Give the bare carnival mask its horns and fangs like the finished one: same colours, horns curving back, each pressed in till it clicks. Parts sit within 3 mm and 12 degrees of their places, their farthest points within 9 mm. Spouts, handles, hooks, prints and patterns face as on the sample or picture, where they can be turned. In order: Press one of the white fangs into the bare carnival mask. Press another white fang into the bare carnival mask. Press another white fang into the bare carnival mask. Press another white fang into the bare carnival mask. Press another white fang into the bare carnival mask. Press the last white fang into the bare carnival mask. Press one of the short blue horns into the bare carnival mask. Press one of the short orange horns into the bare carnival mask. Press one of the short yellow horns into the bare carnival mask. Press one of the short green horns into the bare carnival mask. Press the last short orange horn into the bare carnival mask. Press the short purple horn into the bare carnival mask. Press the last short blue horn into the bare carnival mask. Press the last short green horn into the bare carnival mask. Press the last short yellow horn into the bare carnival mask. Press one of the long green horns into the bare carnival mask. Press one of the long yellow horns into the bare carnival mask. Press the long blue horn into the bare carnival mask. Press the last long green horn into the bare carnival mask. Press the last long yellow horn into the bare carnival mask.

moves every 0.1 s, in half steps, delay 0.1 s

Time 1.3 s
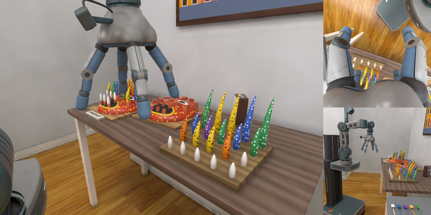C519 R482526344500600500465500594160t500407658i593500658m500593658r407500658e434469296

hold
R500494500
R500480500e500482500
R500466500e500462500
R500458500e500456500
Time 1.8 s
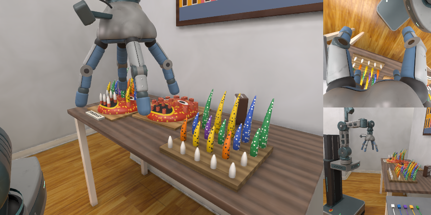C519 R482523344500600500465500594160t500407658i593500658m500593658r407500658e434468296

R500464500e500464500
R500480500e499480502
hold
hold
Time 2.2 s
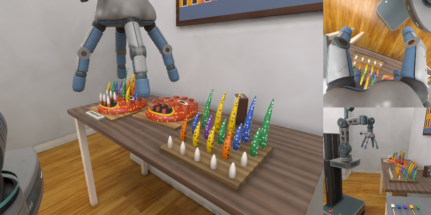C519 R482517344500600500465500594160t500407658i593500658m500593658r407500658e434461296

hold
hold
R498500495t500508500i492500500m500492500r508500500
R496502491t500512500i488500500m500488500r512500500e484502501
R495502493t500511500i489500500m500489500r511500500
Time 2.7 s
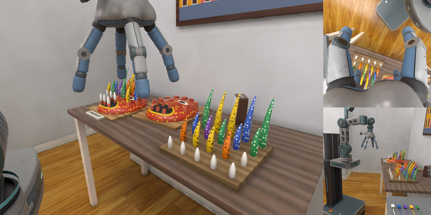C519 R482517343500600500465500594160t500409658i592500658m500592658r408500658e433461295

Rt500511499i490500499m500490499r510500499
Rt500511500i489500500m500489500r511500500
Rt500511500i489500500m500489500r511500500
Rt500512500i489500500m500489500r511500500
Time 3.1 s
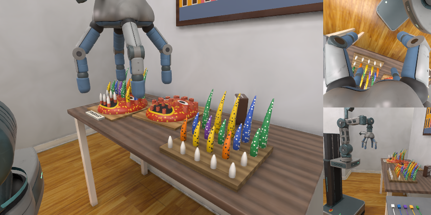C519 R482517342500600500465500594134t500424657i577500658m500577658r423500658e431461296

R501500498t500511500i489500500m500489500r511500500
R505502491500504500500t500511500i489500500m500489500r511500500
R512506477502508501500t500512500i489500500m500489500r511500500
R517510462502512501500t500512500i489500500m500489500r511500500
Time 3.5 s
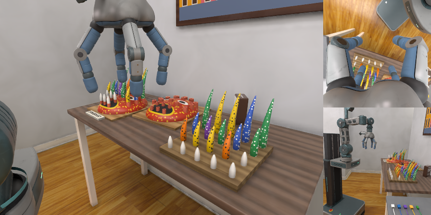C519 R482518342500600500466500594107t500438658i564500658m500564658r436500658e431461296

R522512444502518501500t500512500i489500500m500489500r511500500
R525514429502524501500t500512500i488500500m500488500r512500500
R525516412502528501500t500512500i488500500m500488500r512500500
R522520395504532502500t500513500i487500500m500487500r513500500e470504501
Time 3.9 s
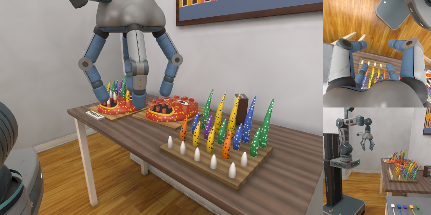C519 R487521330498600502478498598079t500453658i552500658m500552658r448500658e427461294

R513522381504536500500t500513500i487500500m500487500r513500500e467504508
R503524371503540499500t500513500i487500500m500487500r513500500e461506511
R486528360501544498500t500506500i487500500m500487500r513500500e461506516
R469530354499546497500t500506500i488500500m500488500r512500500e463508524
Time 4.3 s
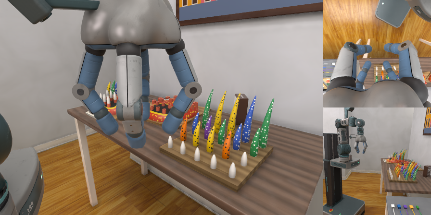C519 R490526305499600506505494600048t500469658i537500658m500537658r463500658e421462295

R451532354499546497500t500505499i493500498m500493498r507500498e467508530
R430534359496546498500t500514495i484500493m500484493r516500493e474508534
R414534369496546500500t500504498i493500497m500493497r507500497e480510539
R398536383494546499500t500497501i501500501m500501501r499500501e490512542
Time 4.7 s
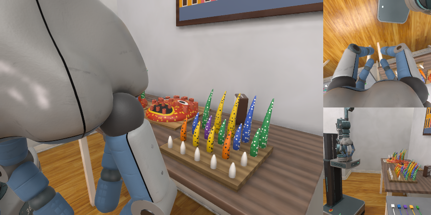C519 R480534274502600507538492592027t500478656i524500656m500524656r476500656e415463300

R388536398493546501500e497512541
R382534418494544504500i505500503m500505503r495500503e506510537
R383532438494540504500e514510534
R387530458496536504500e518510531
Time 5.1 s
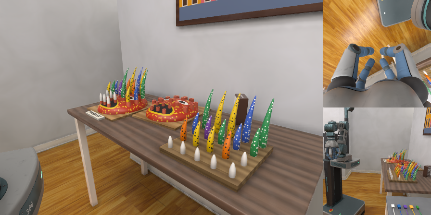C519 R457542252504600504567494574029t500476657i524500657m500524657r476500657e415465308

R395528473496532504500e521508524
R407526484496528507500e521508520
R422520494496524507500e520506513
R439516501499520506500e517506511
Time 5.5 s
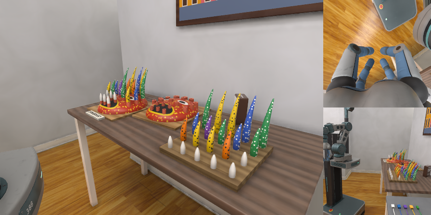C519 R434548244503600501583497556031t500475657i525500658m500525658r475500658e419467313

R454512502500514504500e512504506
R472508502499508502500e507502504
R488502501499504502500e503500504
hold
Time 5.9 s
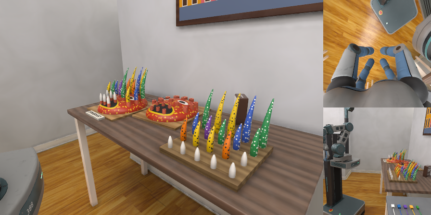C519 R424551245501600500588499547031t500475657i525500658m500525658r475500658e423468314

hold
hold
hold
B500500504
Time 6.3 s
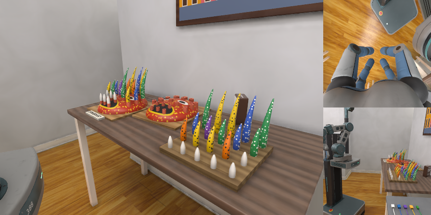C519 R423551245500600500589500546031t500475657i525500658m500525658r475500658e423468315

B500500512
B500500523
R502500501 B500500534
B500500544
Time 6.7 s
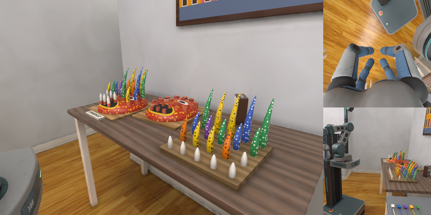C519 R427551246500600500586500550031t500475657i525500658m500525658r475500658e423468316

B500500552
B500500559
B500500566
R499500502500498500500 B500500571
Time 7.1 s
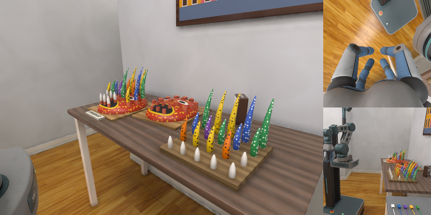C519 R438551254500600500577500564031t500475657i525500658m500525658r475500658e422468321

B500500574
B500500576
R502500501 B500500578
B500500577
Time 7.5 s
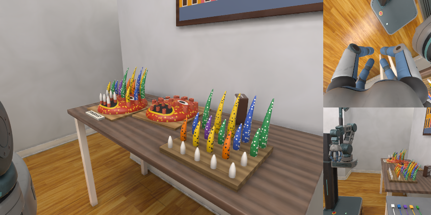C519 R450551268500600500559500581031t500475657i525500658m500525658r475500658e419468329

B500500574
B500500570
B500500564
B500500557
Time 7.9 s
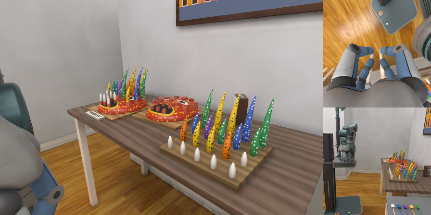C519 R460551283500600500539500592031t500475657i525500658m500525658r475500658e415468336

B500500550
R499500497 B500500541
B500500531
B500500521
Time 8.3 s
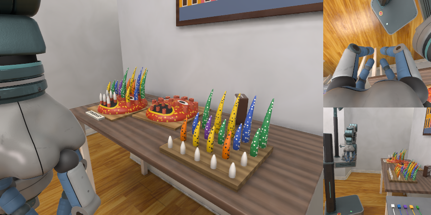C519 R463551294500600500526500597031t500475657i525500658m500525658r475500658e412468340

R500500500500502500500 B500500510
B502500502
B509500499
B518500499
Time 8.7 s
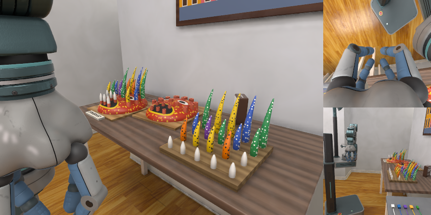C519 R464551296500600500524500597031t500475657i525500658m500525658r475500658e411468341

B526500499
B533500499
B541500500
B548500500
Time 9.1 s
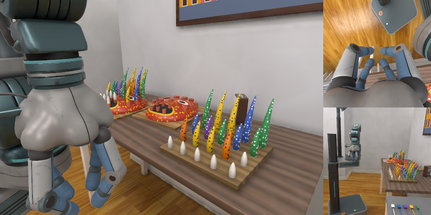C519 R469551308500600500524500597031t500475657i525500658m500525658r475500658e415468352

B553500500
B558500500
B563500500
B566500499
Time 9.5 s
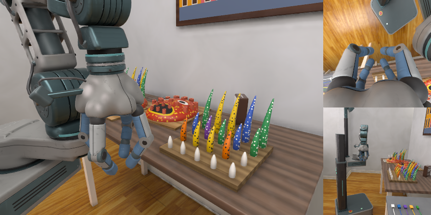C519 R478551331500600500524500597031t500475657i525500658m500525658r475500658e423468374

B567500499
B567500500
B567500500
B567500500
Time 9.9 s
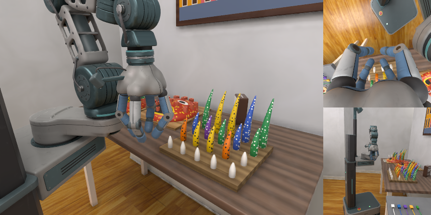C519 R488551360500600500524500597031t500475657i525500658m500525658r475500658e434468402

B564500499
B560500499
B555500500
B550500500
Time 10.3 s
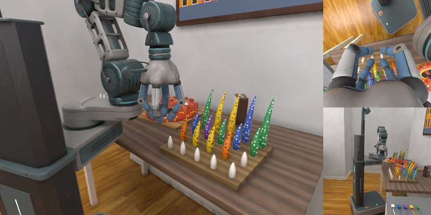C519 R498551386500600500524500597031t500475657i525500658m500525658r475500658e444468428

B544500500
B537500500
B529500500
B521500500
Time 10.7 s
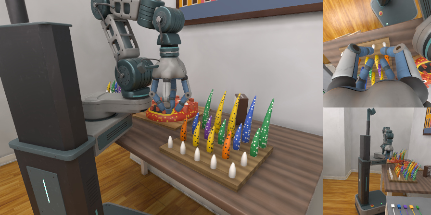C519 R505551404500600500524500597031t500475657i525500658m500525658r475500658e451468447

B513500500
hold
hold
B500500500
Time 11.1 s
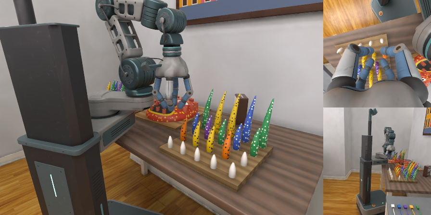C519 R507551408500600500524500597031t500475657i525500658m500525658r475500658e454468453

hold
hold
hold
hold
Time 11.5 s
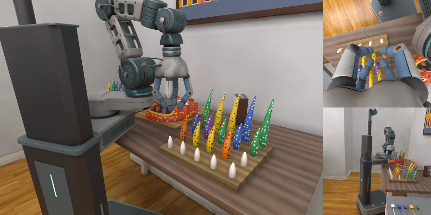C519 R507551408500600500524500597031t500475657i525500658m500525658r475500658e454468453

hold
R499490502
R498486504
R498502508e502500510
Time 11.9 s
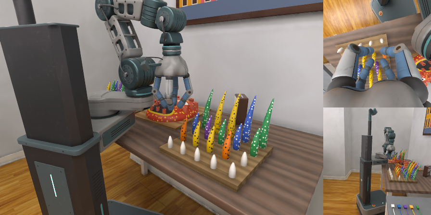C519 R507550408500600500524500597031t500475657i525500658m500525658r475500658e453468454

R499524511e531490531
R497534510e552480544
R496544512500498500500e559474539
R495560513e561472522
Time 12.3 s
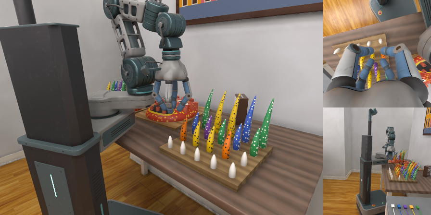C519 R506555410500600500524500597031t500475657i525500658m500525658r475500658e459466459

R494574517497496501500e555476503
R492578516497496501500e546482485
R494576512e540492471
R497560505498498499500e531500471
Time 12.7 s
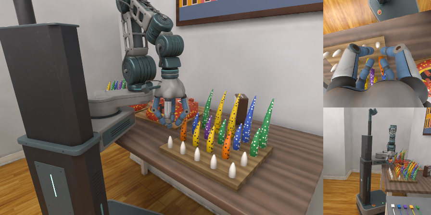C519 R505571413500600500521500598031t500475657i525500658m500525658r475500658e471461460

R499540502e522502480
R499520502e511502488
R499508502e504502497
hold
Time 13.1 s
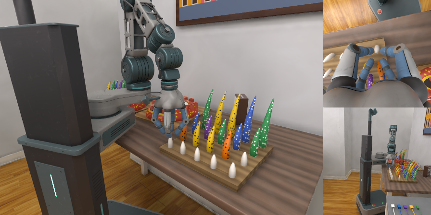C519 R505579414500600500520500598031t500475657i525500658m500525658r475500658e476461455

hold
hold
hold
hold
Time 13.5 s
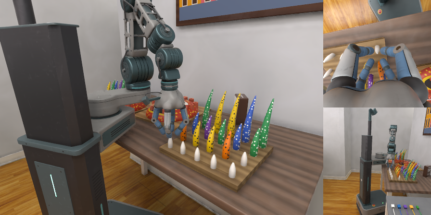C519 R505579414500600500520500598031t500475657i525500658m500525658r475500658e476461455

R500512500
R500526500
R501534498
R500536500e519514476
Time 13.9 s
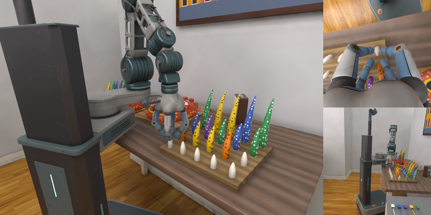C519 R505582414500600500520500598031t500475657i525500658m500525658r475500658e478461453

R500532500e516516481
R501526503500502500500e514512482
R500518500e511510488
R501514498500500500500e506508492
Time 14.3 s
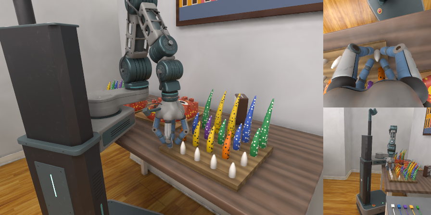C519 R505589414500600500521500598031t500475657i525500658m500525658r475500658e482464448

Re502504496
hold
R500500500t500505500i495500500m500495500r505500500
hold
